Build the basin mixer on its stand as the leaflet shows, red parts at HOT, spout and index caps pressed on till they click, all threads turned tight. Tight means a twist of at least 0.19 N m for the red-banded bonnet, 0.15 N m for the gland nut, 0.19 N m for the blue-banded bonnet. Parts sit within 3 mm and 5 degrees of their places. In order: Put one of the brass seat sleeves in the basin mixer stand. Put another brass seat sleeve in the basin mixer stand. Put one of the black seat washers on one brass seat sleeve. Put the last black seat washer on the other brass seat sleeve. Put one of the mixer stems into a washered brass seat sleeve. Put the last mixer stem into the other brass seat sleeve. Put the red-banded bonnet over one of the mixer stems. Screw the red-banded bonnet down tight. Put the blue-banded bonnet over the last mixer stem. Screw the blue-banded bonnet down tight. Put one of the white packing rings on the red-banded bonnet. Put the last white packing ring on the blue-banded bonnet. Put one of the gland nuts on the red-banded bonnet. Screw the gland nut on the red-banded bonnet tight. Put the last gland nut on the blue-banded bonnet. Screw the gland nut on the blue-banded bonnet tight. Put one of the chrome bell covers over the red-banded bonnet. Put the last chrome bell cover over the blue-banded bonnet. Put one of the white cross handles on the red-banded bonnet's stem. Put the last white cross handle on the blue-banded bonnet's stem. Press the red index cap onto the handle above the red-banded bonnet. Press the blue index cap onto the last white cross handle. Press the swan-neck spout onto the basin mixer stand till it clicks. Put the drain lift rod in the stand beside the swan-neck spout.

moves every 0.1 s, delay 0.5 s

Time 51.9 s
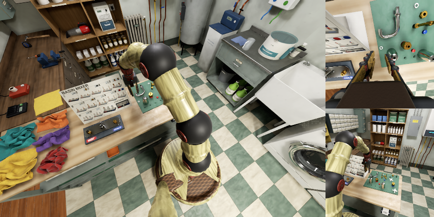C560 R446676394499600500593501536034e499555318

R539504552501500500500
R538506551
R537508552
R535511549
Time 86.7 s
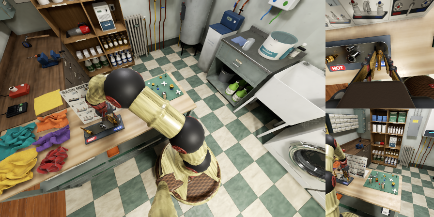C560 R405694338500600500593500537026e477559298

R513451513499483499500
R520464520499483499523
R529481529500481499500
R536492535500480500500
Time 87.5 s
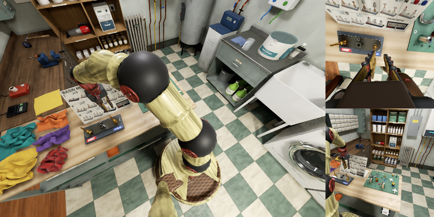C560 R412655345499600500579501561026e493545293

R541526539501476500500
R541527539501476500500
R541528538501476500500
R541528538501476500500
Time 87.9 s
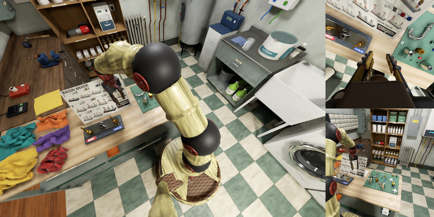C560 R428659362499600499555502584047e499544298

R541526539501476500500
R541525539501476500500
R540521538501477500500
R536516535501480500500
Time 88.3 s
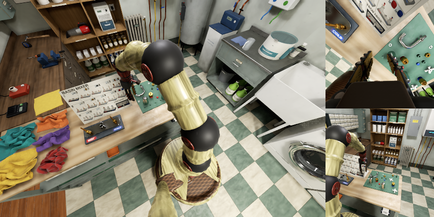C560 R446671379500600498521502598049e502547308

R527508526501485500500
R518503516502491500500
R509499506502496500500
Re497501508
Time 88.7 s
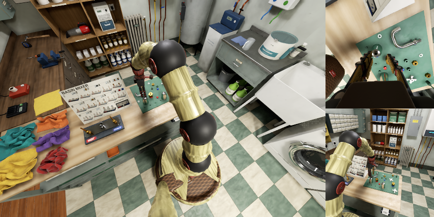C560 R463683396500600498485502599049e506554320

hold
hold
R500509501500499500500
R500520501
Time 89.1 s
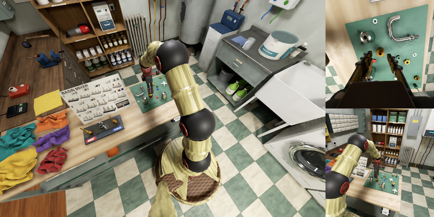C560 R473687405500600499466501594049e510558327

R501530500
R501531499
R502523498
R502513498
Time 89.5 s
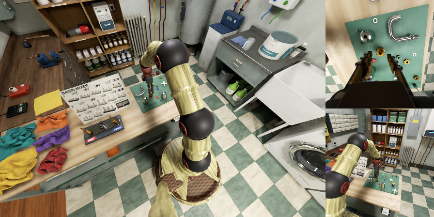C560 R473687406500600500465500594049e510557328

R502505499
hold
hold
R501498499500500500477
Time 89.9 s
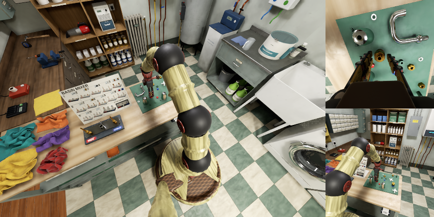C560 R473700406500600499464501593049e507563332

hold
hold
hold
hold
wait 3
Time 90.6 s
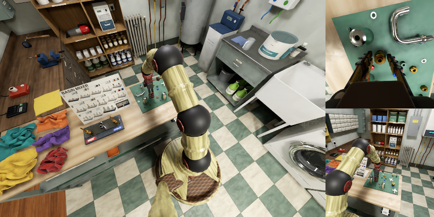C560 R473703406500600499464501593049e507565334

hold
hold
hold
hold
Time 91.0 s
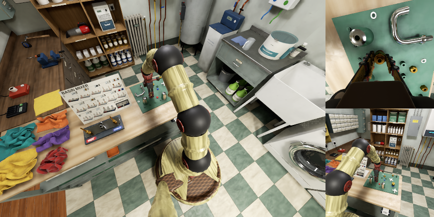C560 R473703406500600499464501593035e507565334

R500486499500497500500
R498471498500492500500
R491453493501485501500
R483444484500480500500
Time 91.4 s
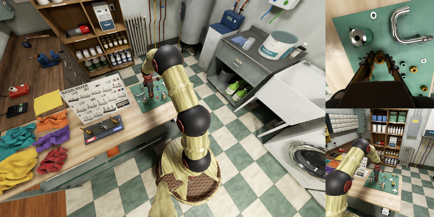C560 R473703406500600499464501593035e507565334

R473445477500477500500
R465454471499475500500
R458464467499475500500
R454469465499476500500
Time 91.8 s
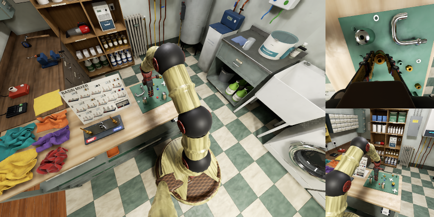C560 R472695405500600500456500590035e508562331

R453476461499476500500
R452480460499475501500
R452485459499475501500
R451488460500476501500
